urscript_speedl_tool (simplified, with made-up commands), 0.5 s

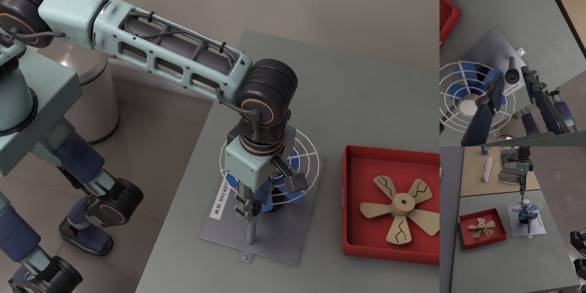R 61 868 500, -1 100 0, -64 -1 -77, 35. Base. Camera 1018, 0 82 58, 100 0 0

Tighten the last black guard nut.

speedl(in_tool([0.000, 0.000, 0.001, 0.00, 0.00, -0.46]), a=5)
rq_move(226)
set_base([0.000, 0.000, 0.000])
